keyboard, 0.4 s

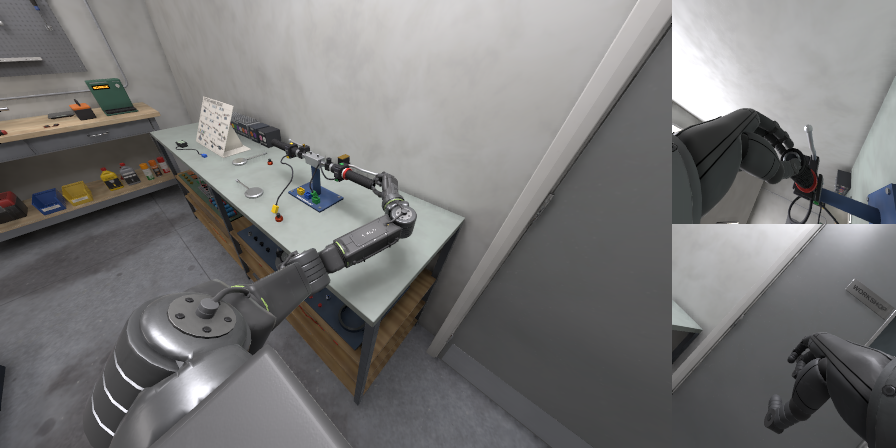R 506 312 38, 30 77 56, 37 -64 67, 31, tips 12 9 91, 13 69 91, 5 36 62, -8 34 55, -18 32 50. L 130 376 664, -55 30 78, -45 68 -58, 16, tips 16 -25 104, 20 -53 106, 5 -54 106, -8 -34 55, -18 -33 50. Base. Head 43 40. Camera 551, -1 64 77, 100 1 0

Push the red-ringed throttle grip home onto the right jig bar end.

R> a3 r1 w4 x1 L> d7 s7 x16 thumb 4 -14 -5 index -1 5 -2 middle 0 5 -3 ring 0 0 -4 little 0 -1 -3 B 0 0 0.1
